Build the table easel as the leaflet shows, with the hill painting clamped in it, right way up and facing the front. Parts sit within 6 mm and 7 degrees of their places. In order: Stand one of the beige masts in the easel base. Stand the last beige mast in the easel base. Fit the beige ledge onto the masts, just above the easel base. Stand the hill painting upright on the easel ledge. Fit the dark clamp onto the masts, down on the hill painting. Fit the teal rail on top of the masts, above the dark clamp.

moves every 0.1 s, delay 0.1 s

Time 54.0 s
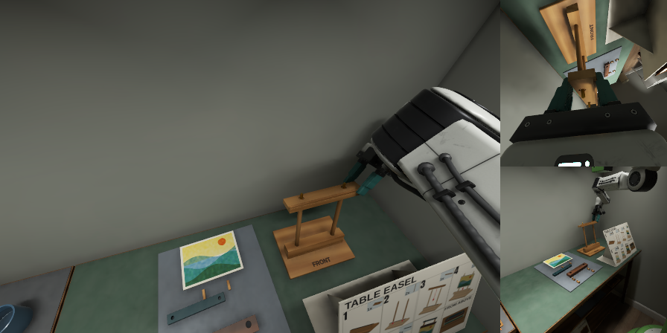C547 R575616337452580464526474407044e551537297

hold
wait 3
R501509497
R502519495
R502526492
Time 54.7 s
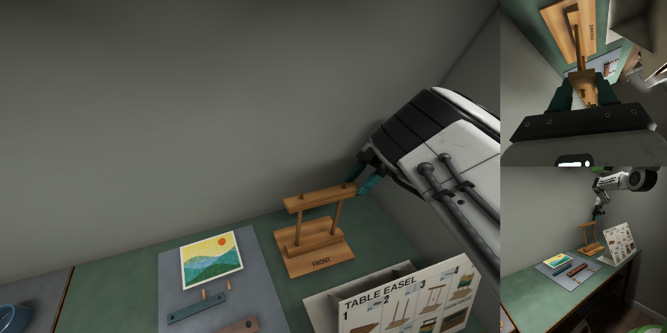C547 R575619336452580464526474407044e552539297

R502529491
R502532491
R502532491
R502532491
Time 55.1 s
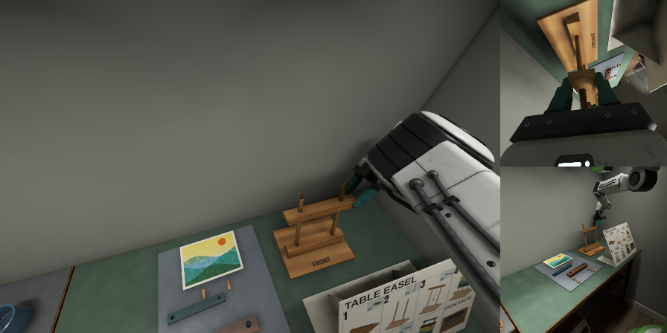C547 R576632332452580464526473407044e554547296

R502531491
R502532491
R503532491
R503532491
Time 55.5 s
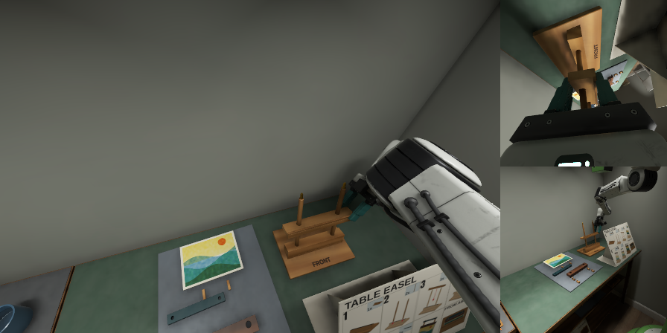C547 R577646329452580463526473407044e558557293

R502531491
R502528492
R502524493501501501500
R501517495
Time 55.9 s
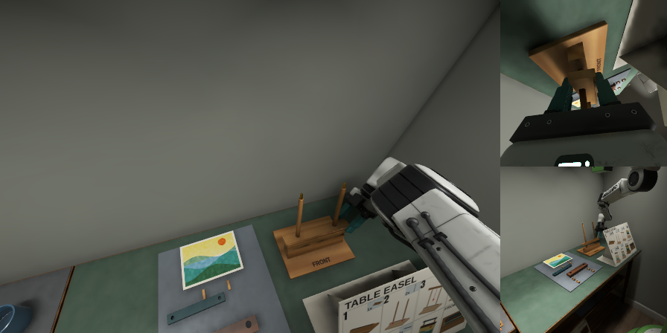C547 R578659325452580464526474407044e563566289

R500510497
R501506499
R501505498
hold
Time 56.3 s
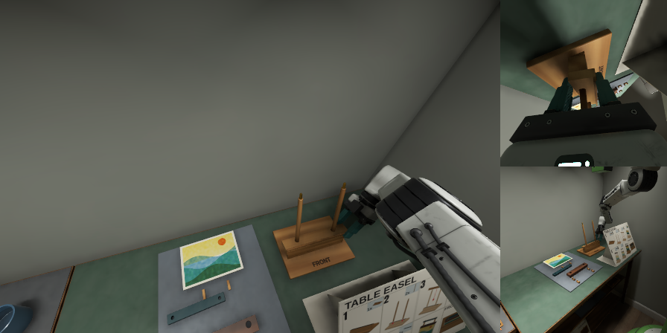C547 R578664324451580465526474407044e565569288

hold
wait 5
R500499500500500500510
R500499500500500500509
hold
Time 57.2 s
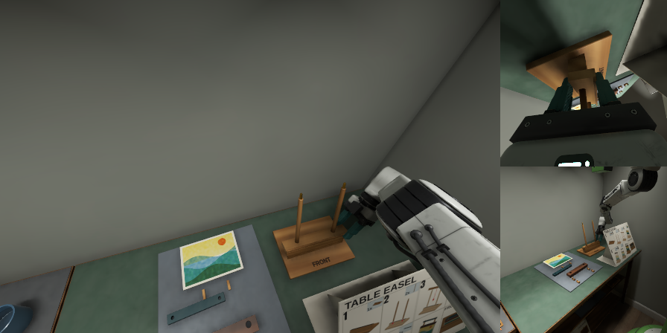C547 R578664324451580465526474407044e564568288

hold
hold
hold
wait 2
R505492503500500500503
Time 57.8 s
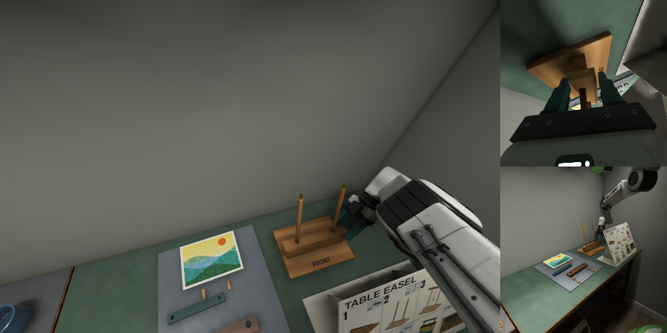C547 R578664324451580465526474407053e565568288

R510483506
R512475505
R511471499
R510464490
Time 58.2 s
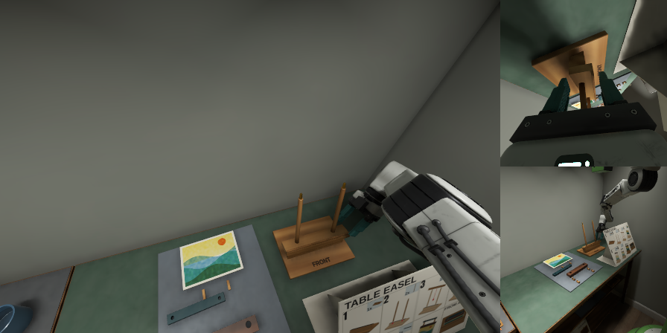C547 R582656325451580465525475407056e564562290

R508458481
R507452475
R507448472
R508446471
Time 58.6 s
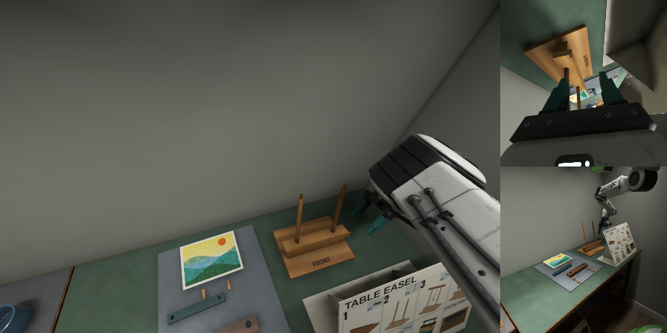C547 R586638317451580465525475407056e552545296

R508446472
R508451474
R506458478
R505470483
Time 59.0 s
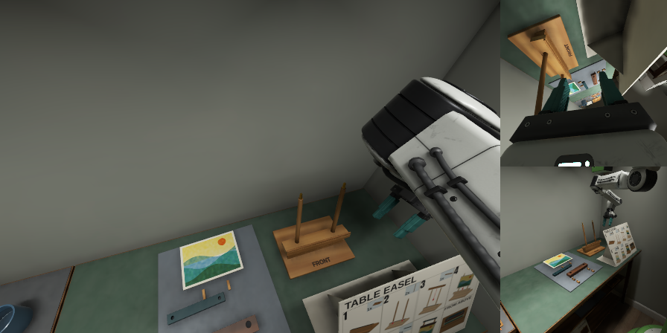C547 R589617306451580465525475406056e546530297

R503480489
R502490495
hold
hold
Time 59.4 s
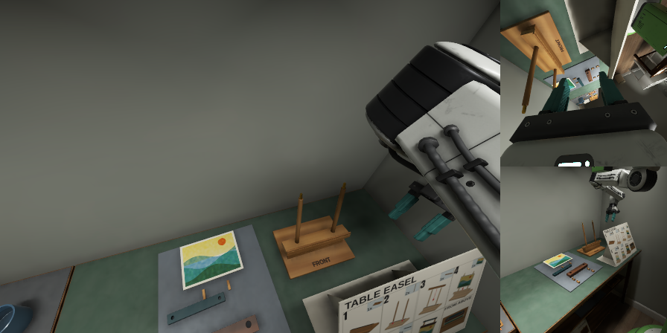C547 R590609302451580465526475407056e545526297

hold
hold
B500502500
B498506501
B497513501
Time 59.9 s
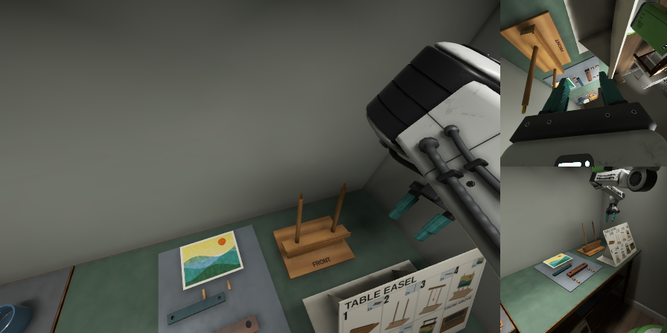C547 R590609302451580465526474407056e544526297

B495520502
B493527502
B492533503
B491538504
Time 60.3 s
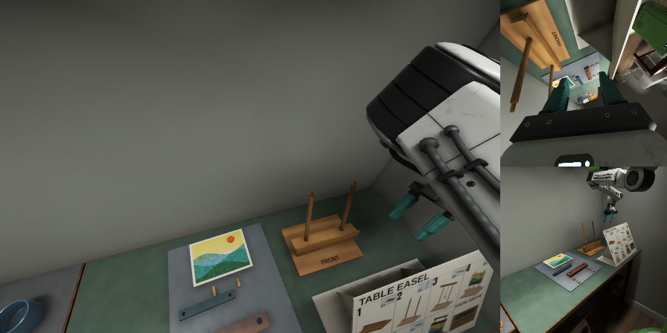C547 R590609302451580465526474407056e543526297

B490542504
B489546504
B487549505
B487551505
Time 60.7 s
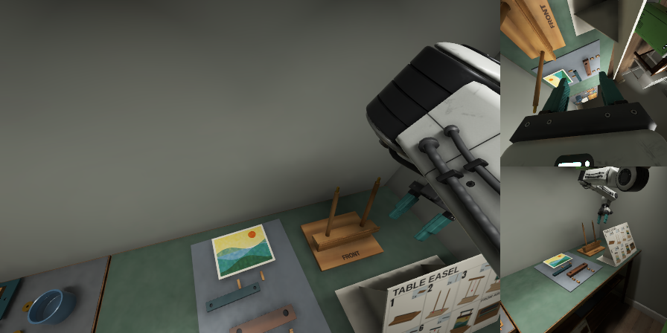C547 R590609302451580465526474407056e542526296

B487552505
B487553505
B487553505
B487551505
